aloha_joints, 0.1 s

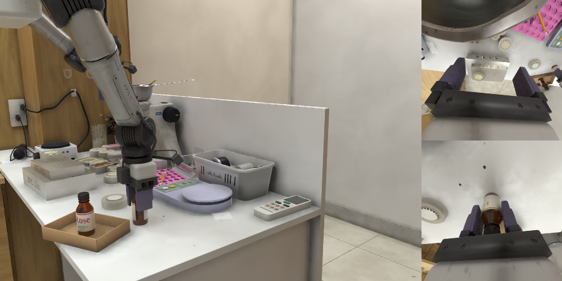R joints -11 68 -51 92 46 -36 35, 181 -489 54, 0 0 -100, 0 -100 0, 38. L joints 50 13 -89 113 50 -98 97, 308 -40 279, 0 0 -100, 0 -100 0, 94. Torso joints 561. Camera -186 -1260 364, 60 78 -19, 79 -61 -2
[0.865, 0.221, -1.547, 1.970, 0.880, -1.703, 1.693, 1.00, -0.191, 1.181, -0.898, 1.614, 0.805, -0.624, 0.611, 0.40, 0.561]

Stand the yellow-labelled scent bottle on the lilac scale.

[0.865, 0.219, -1.546, 1.968, 0.880, -1.703, 1.693, 1.00, -0.199, 1.232, -0.884, 1.682, 0.812, -0.644, 0.640, 0.36, 0.562]
